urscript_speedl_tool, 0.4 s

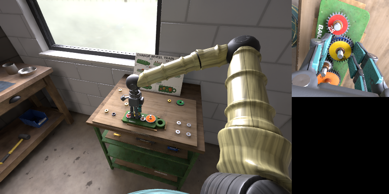R -62 607 571, 0 100 0, 27 0 96, 46. Base. Head -29 40. Camera 675, 0 64 77, 100 0 0

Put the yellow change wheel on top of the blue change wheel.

speedl(in_tool([0.000, 0.000, 0.000, 0.00, 0.00, 0.00]), a=5)
rq_move(89)
set_base([0.000, 0.000, 0.000])
set_head([0.00, 0.00])
